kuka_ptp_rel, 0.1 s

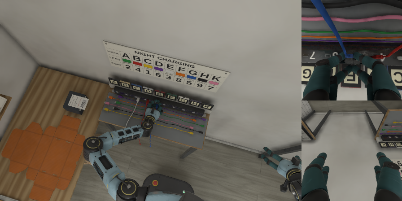R joints 26 76 22 132 -92 109 128, 390 -349 1229, 57 0 -82, 0 100 0, 112, tips 19 -66 131, 19 66 131, -19 66 131, -19 -66 131. L joints 58 60 -92 108 -7 -45 6, 586 247 907, 87 -5 -48, 4 100 -2, 12, tips 19 10 129, 19 -18 132, -19 -5 131, -19 8 131. Torso joints 742. Base. Camera 150 156 2227, 32 9 -94, 27 -96 0

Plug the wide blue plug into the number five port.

L: GRIP(0.0)
